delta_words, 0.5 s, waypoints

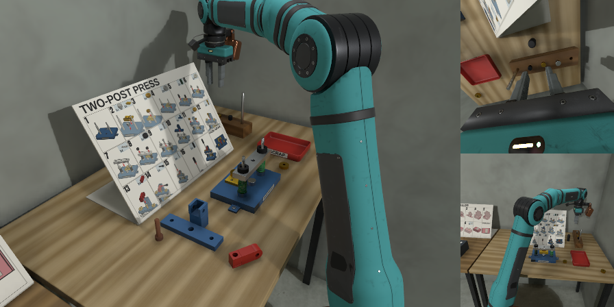R -46 345 1054, 0 100 0, -83 0 55, 34. Camera 530, 1 51 86, 100 -1 0

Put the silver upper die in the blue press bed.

R left 30 down 84 away 65 cw 1 close 1
